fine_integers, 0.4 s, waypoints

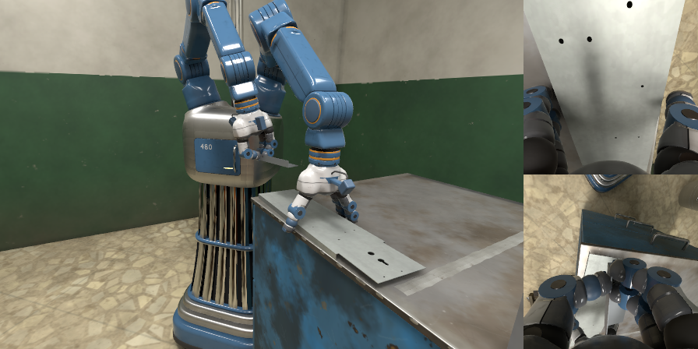R 389 235 112, -15 20 -97, -81 53 24, 0, tips 0 -10 106, 15 8 110, -15 8 111. L 528 417 18, 0 0 -100, 67 -75 -1, 115, tips 0 72 115, 15 -72 117, -15 -72 117. Camera 1088 472 257, -92 -30 -26, -32 95 1
38938,23470,11207,14477,-27153,-3941,0,0,-1024,10634,1512,831,10956,-1534,826,11091,52831,41738,1757,-29312,-11160,41,11460,0,7232,11518,1520,-7159,11683,-1537,-7171,11676

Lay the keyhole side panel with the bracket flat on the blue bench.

38948,23517,11208,14478,-27152,-3941,0,0,-147,9874,1522,90,10458,-1530,-39,10388,52722,41831,1476,-29400,-11215,5,9568,0,6073,11572,1525,-5775,11712,-1530,-5723,11692
